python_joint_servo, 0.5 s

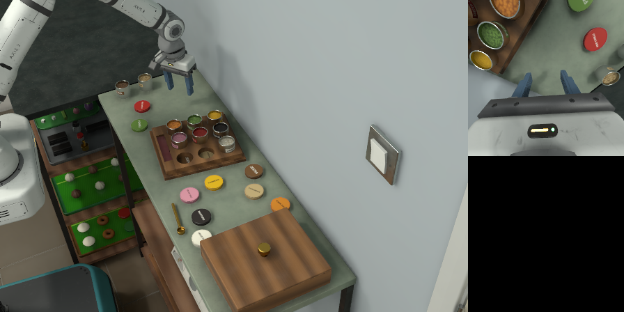R joints -18 41 97 2 39 -27, 614 182 83, 6 4 -100, -68 73 -1, 58. Torso joints 544. Base. Camera 319 -1281 1186, 22 70 -68, 94 -33 -4
arm.servo_j([-0.309, 0.709, 1.689, 0.033, 0.674, -0.463])
arm.gripper.move(0.058)
torso.move(0.544)
base.move(0.000, 0.000, 0.000)

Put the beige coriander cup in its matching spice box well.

arm.servo_j([-0.534, 0.711, 1.685, 0.003, 0.716, -0.224])
